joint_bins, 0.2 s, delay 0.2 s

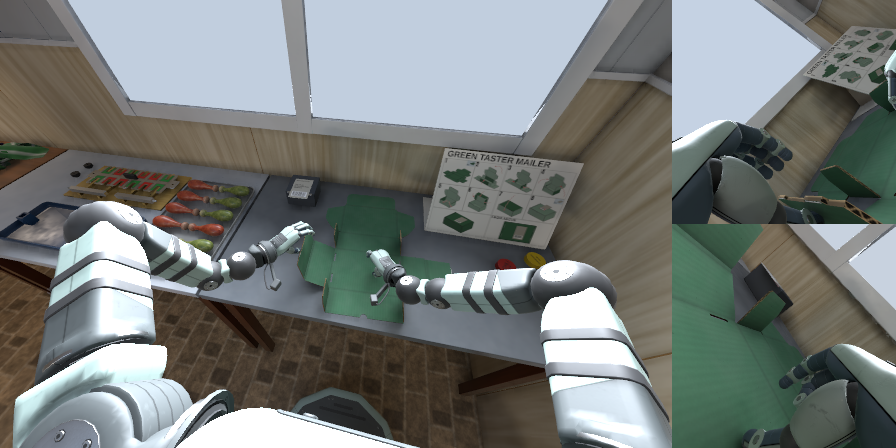R joints 87 20 39 94 -20 38 -74, 549 -15 27, 35 21 -91, 77 49 41, 31, tips 14 10 105, 12 70 105, 5 37 62, -8 34 56. L joints 101 45 11 106 -62 17 -95, 528 194 124, 56 -38 -74, -61 41 -68, 50, tips 11 -8 105, 18 -70 106, 4 -70 105, -10 -70 102. Torso joints 767. Base. Camera 129 18 697, 64 13 -76, 21 -98 0

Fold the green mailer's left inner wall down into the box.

128 128 128 128 128 128 128 110 127 127 128 128 128 128 128 128 128 128 128 128 118 108 145 128 131 152 126 153 128 128 128 128 128 128 128 128 128 128 128 128 128 128 128 128
